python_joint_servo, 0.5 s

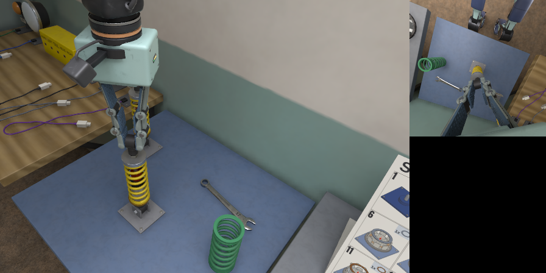R joints -3 17 -9 113 4 50 142, 456 -30 228, 0 1 -100, -51 86 0, 17. Torso joints 250. Base. Camera 214 -333 569, 63 40 -66, 58 -81 6
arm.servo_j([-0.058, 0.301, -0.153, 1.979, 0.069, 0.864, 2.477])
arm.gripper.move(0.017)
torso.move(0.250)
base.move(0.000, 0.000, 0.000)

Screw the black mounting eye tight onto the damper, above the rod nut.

arm.servo_j([-0.054, 0.300, -0.153, 1.980, 0.069, 0.863, 2.469])
arm.gripper.move(0.039)
